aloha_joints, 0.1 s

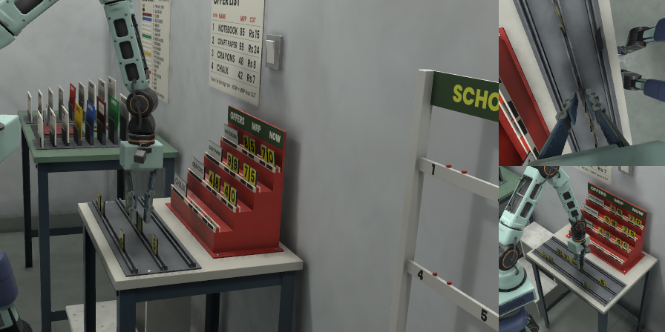R joints -23 43 -10 124 25 15 -116, 403 88 43, -1 -1 -100, -96 -29 1, 21. Torso joints 433. Base. Camera 509 -1495 572, 10 97 -24, 99 -9 5
[-0.393, 0.754, -0.175, 2.158, 0.438, 0.269, -2.025, 0.15, 0.433, 0.000, 0.000, 0.000]

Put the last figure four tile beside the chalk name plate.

[-0.384, 0.762, -0.166, 2.157, 0.440, 0.258, -2.029, 0.15, 0.433, 0.000, 0.000, 0.000]
